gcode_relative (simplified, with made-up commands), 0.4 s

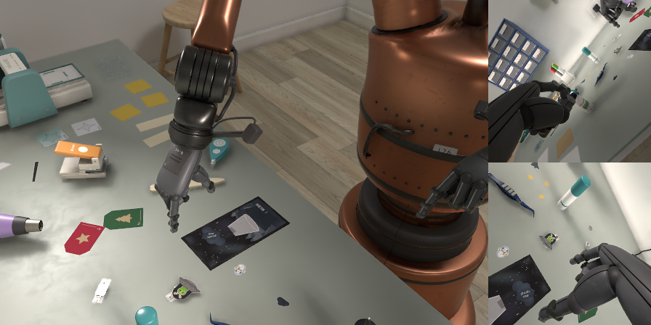R 643 -209 96, -27 1 -96, 96 -7 -27, 51, tips 12 -4 105, 12 84 105, 6 36 62, -8 33 55. L 485 130 153, 31 -11 -95, -89 33 -33, 0, tips 28 -66 80, 24 -92 102, 4 -34 54, -8 -31 49. Camera 1056 186 643, -63 -45 -63, -58 81 0

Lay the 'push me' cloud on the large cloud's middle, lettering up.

T1 G91 G1 X-24.1 Y-15.6 Z37.9 A-0.9 B-16.1 C2.1 S60.4
